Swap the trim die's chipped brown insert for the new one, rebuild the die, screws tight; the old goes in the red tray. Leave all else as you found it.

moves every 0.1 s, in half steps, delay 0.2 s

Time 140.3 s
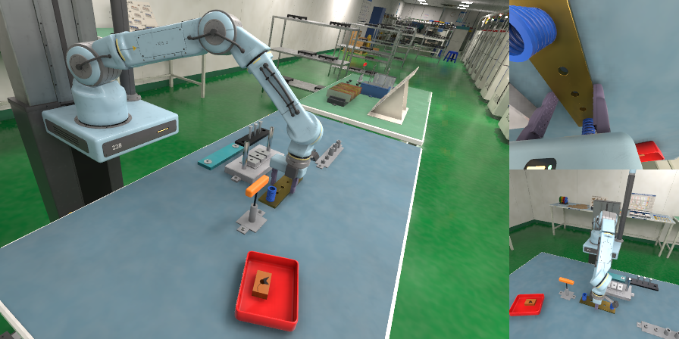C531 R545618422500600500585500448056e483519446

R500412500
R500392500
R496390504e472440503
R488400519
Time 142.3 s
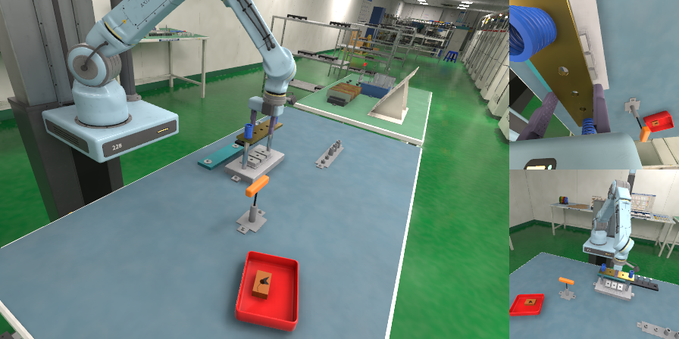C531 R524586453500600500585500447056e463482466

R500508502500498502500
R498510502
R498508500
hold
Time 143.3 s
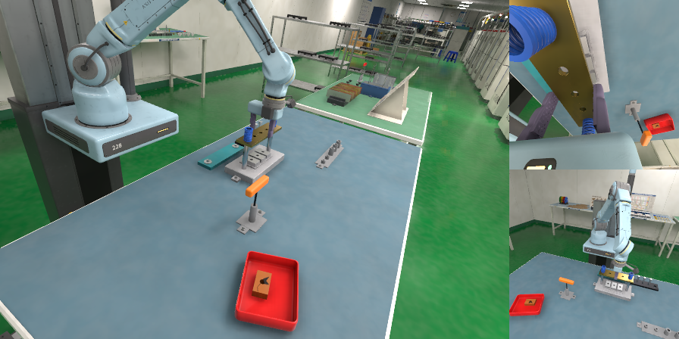C531 R524589453500600500586500448056e465484466

R498524500
R500540500
R500552500
R498556500
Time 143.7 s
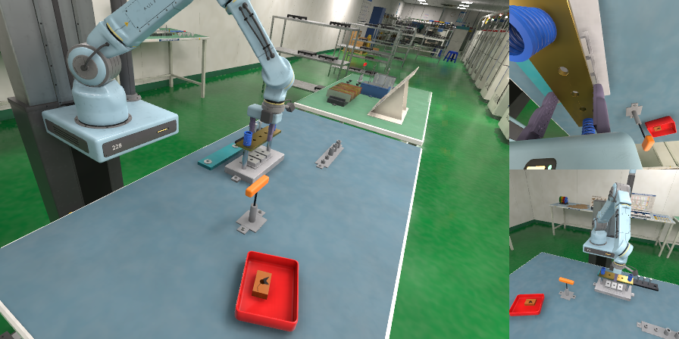C531 R524593453500600499586500448056e466485466

R498546500
R498530500
R500520500
R500514500
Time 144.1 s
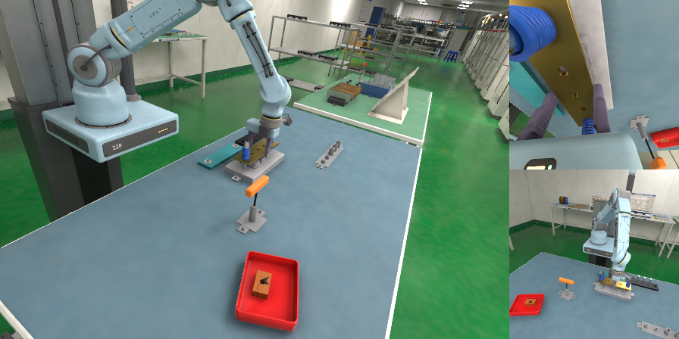C531 R524605453500600500585500448056e472492466

R498508500
hold
hold
R500496500
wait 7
R500500500500500500510
hold
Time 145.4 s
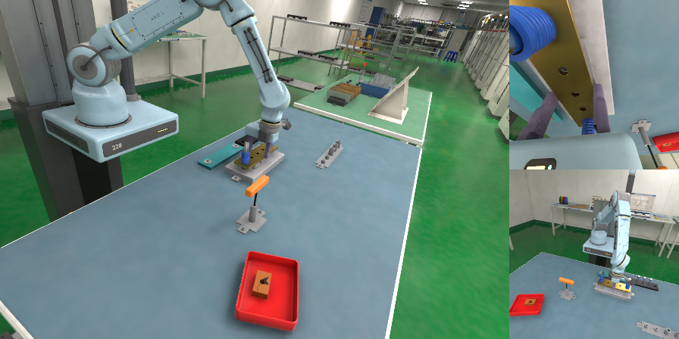C531 R524608453500600500585500448056e473495465

hold
hold
R500498500
R502488498
R504472498
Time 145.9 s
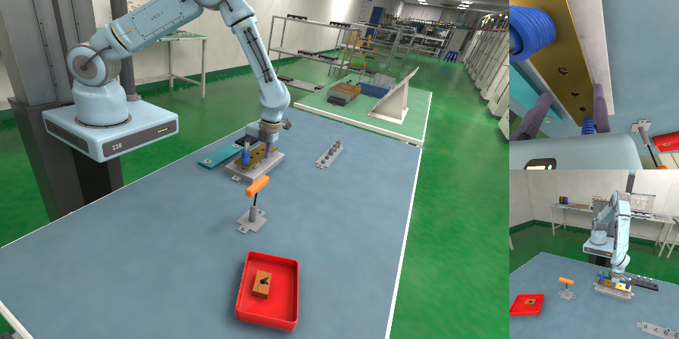C531 R524608453500600500585500448066e473495465

R504442498
R502416502
R499402510
R499404524
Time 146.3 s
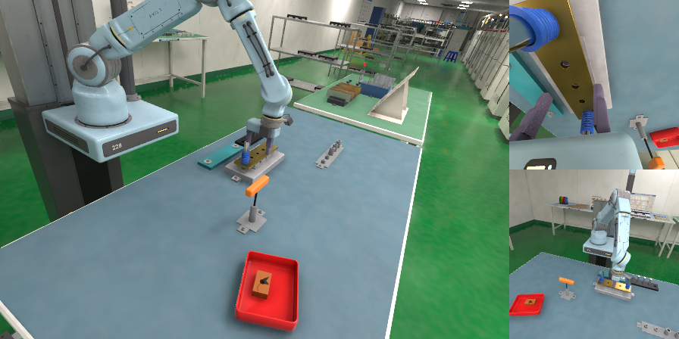C531 R525602453500600500585500448066e471491466

R499416546
R498430571
R496458589
R497480599
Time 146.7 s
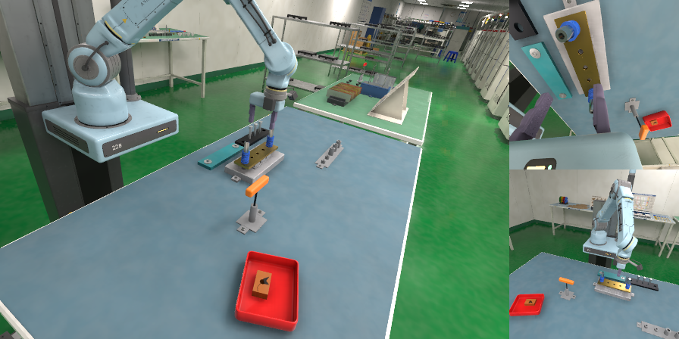C531 R525581458500600500586500448066e461480470

R497498603
R497510601
R495522603
R495530601
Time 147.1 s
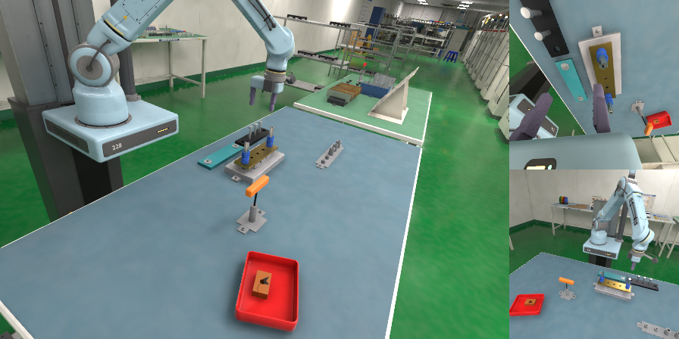C531 R524575479499600499585500448066e457478481

R496540593
R497552579502500498500
R498568551e525536525
R499576528
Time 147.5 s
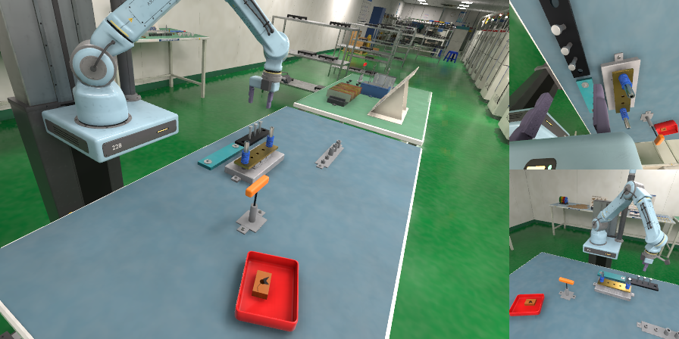C531 R523582500499600499585500448066e459482493

R501560510
R498536504500500500500
R498516500
R500506500
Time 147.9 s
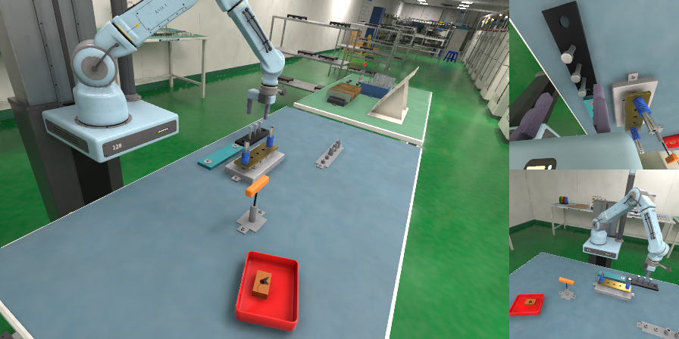C531 R523596508500600500585500448066e464490497

R500502500
hold
hold
R500502500
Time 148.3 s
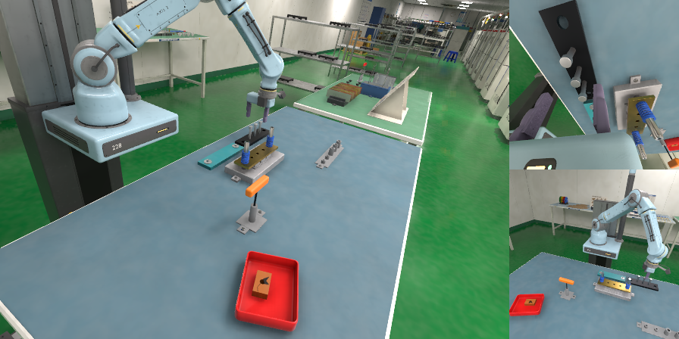C531 R523598508500600500585500448066e465491498

R500514498
R500530496500502500500
R500546498
R500556500
R500560500
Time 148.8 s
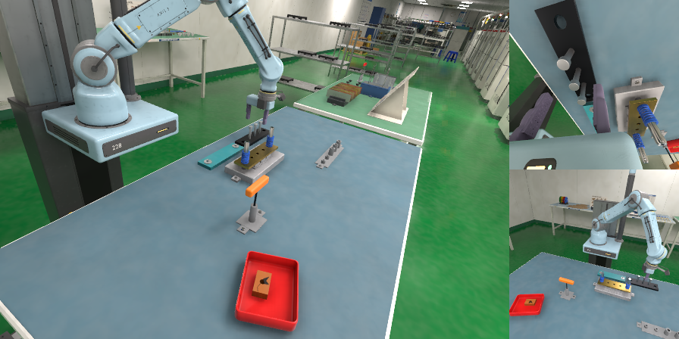C531 R523602507500600500585500447066e466493498

R500556500
R498544500
R496530502502500500460
R496514502502500500460
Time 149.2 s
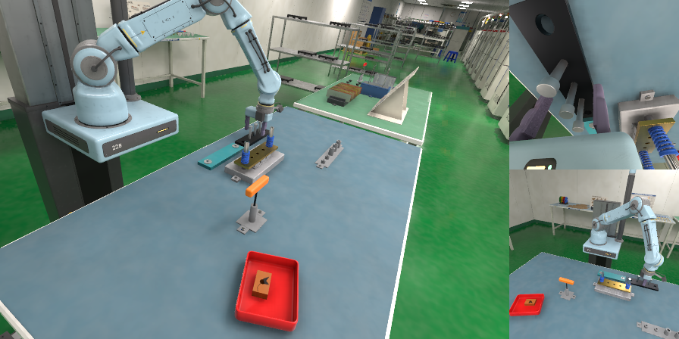C531 R523614507500600499585500447066e471501500

R496504500500500500460
R498500500500500500460
R500500500500500500490
R500500500500500500490
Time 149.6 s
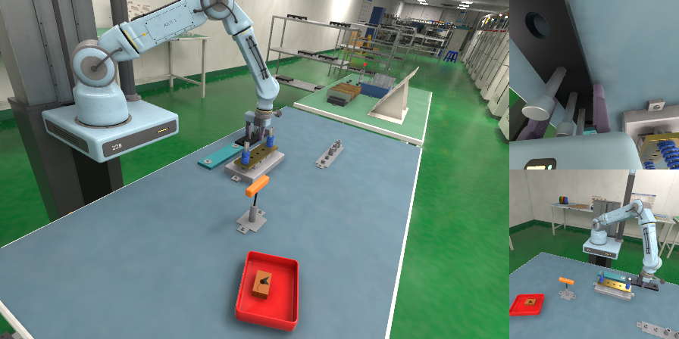C531 R522618508500600500585500447056e472503500

R500500500500500500490
hold
hold
R500486500
R500468500
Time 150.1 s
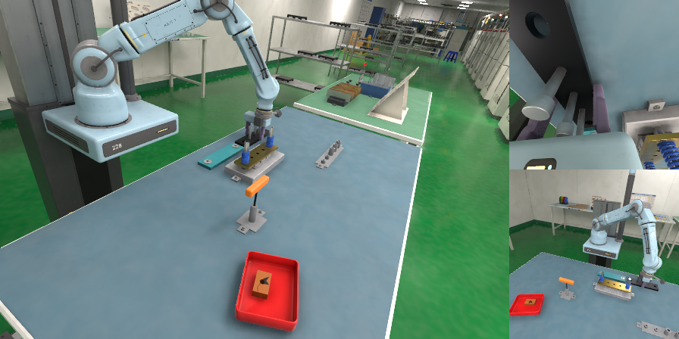C531 R522618508500600500585500447056e472503500

R500434502
R498402500
R500384500
R502382496
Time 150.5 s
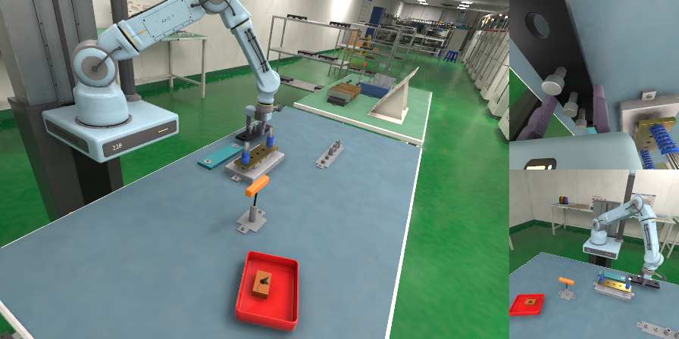C531 R522609508500600500585500447056e470499500

R504390477e464442468
R503396453e467446455
R504412425e474454447
R504428411e480464444
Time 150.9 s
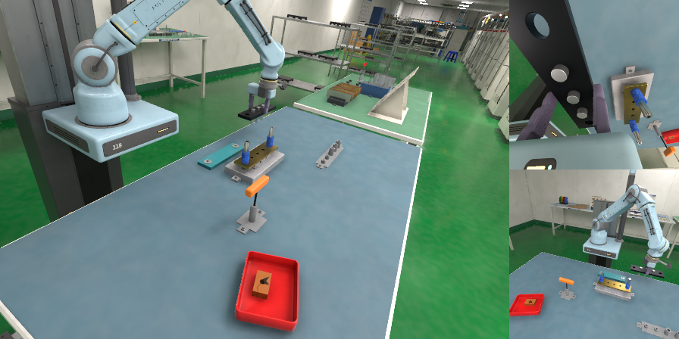C531 R523587505500600500585500447056e461486496

R505444401e488472443
R504454393e492478443
R504466391e498486442
R504478391500500502500
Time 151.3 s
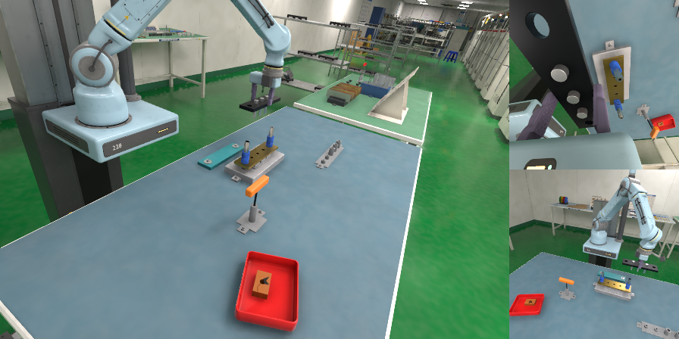C531 R523573485500600500585500447056e456477485

R504496393
R503518397
R501548423
R501564454
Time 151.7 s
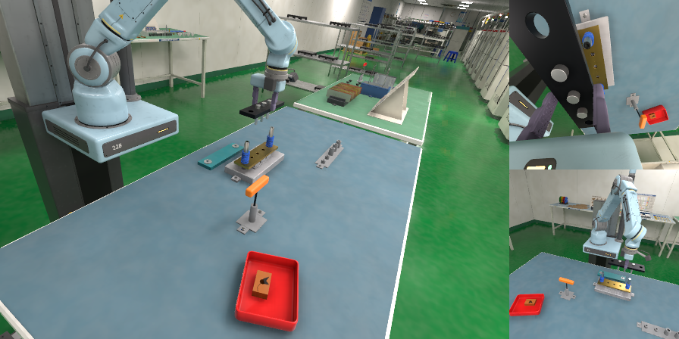C531 R524572462500600500585500448056e456476473

R498554480
R497530494
R498506502
hold
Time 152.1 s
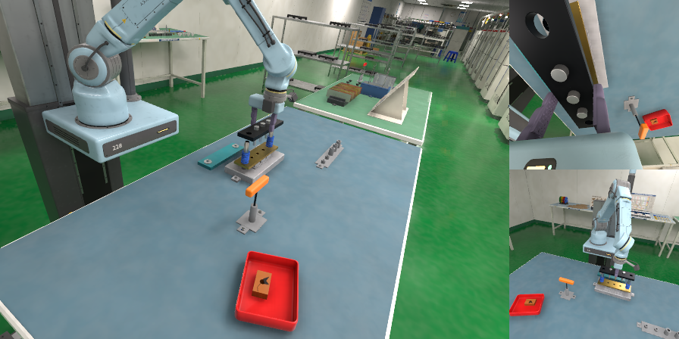C531 R524585453501600500585499447056e462481467

hold
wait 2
R496500500502500504500
R496506500
R498510498
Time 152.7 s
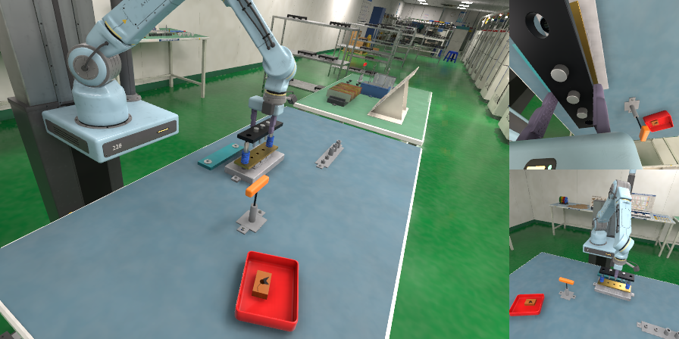C531 R524585453500600500585499447056e463482467

R498508500502500502500
hold
hold
hold
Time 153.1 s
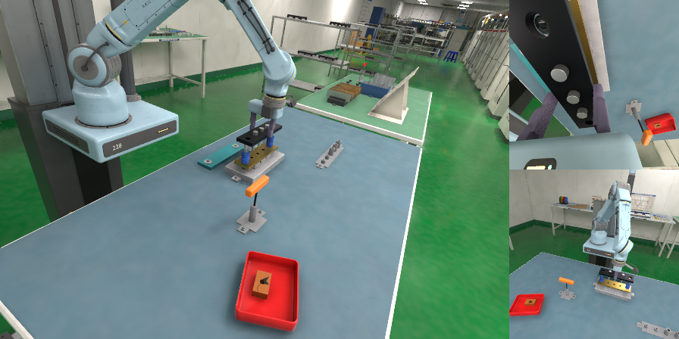C531 R524588453500600501585501447056e464484467

hold
R498506500
R498520500
R498526500
R498520500
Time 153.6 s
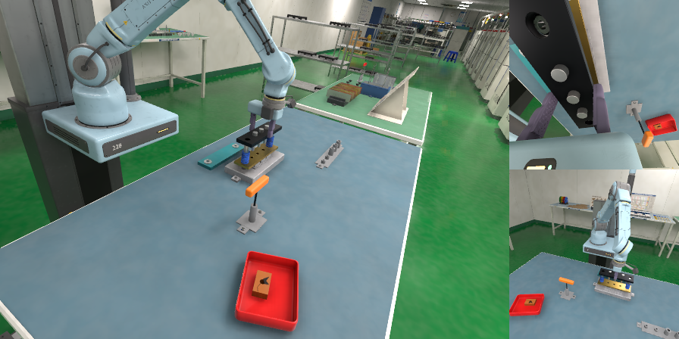C531 R524589453500600501585501447056e465484466

R498514500
R500510500502500500500
R500504500
R498498500
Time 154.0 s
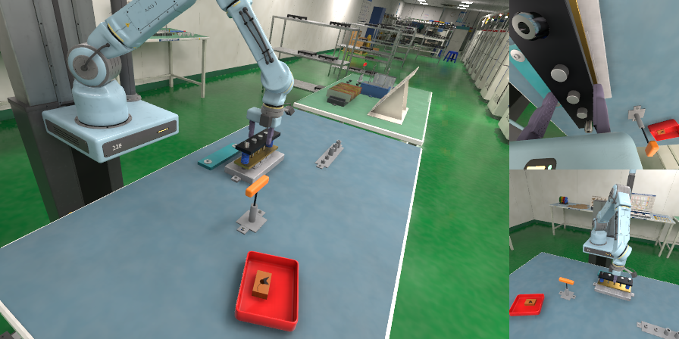C531 R524596453500600501585501447056e468487466

hold
hold
hold
R498500500
hold
hold
R500494500
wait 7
R500500500500500500510
hold
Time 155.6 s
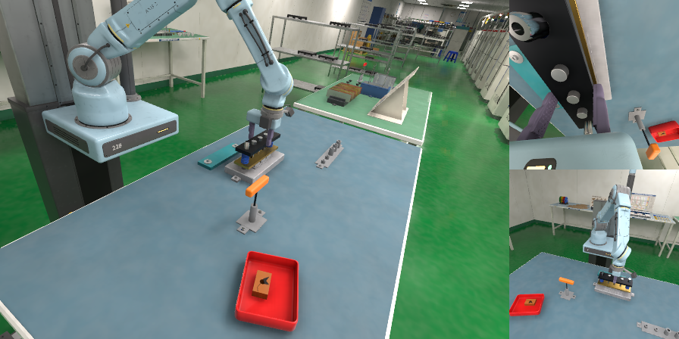C531 R524596453500600501585501447056e468488466

hold
hold
R498498500
R502488498
R504472498
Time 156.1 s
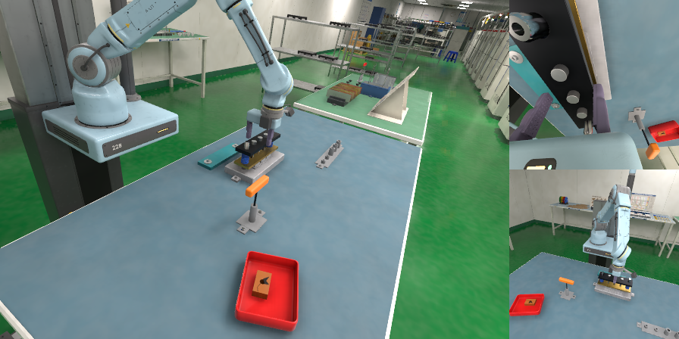C531 R524596453500600501585500447066e468488466

R502442498
R498418500
R487418506
R469436510
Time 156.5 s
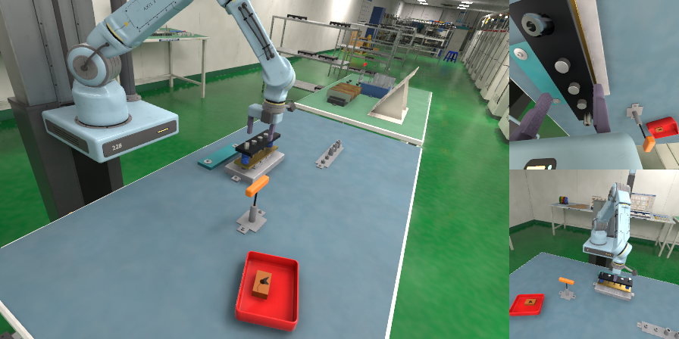C531 R524590452500600501585501447066e465484466

R439474517
R416508523498500500500
R409536528
R416554525
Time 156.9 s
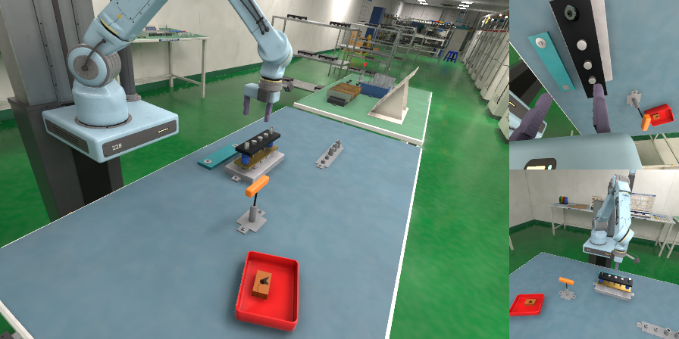C531 R517577455500600501585500447066e455475468

R434574519
R449588516
R467596510500500502500
R482588504
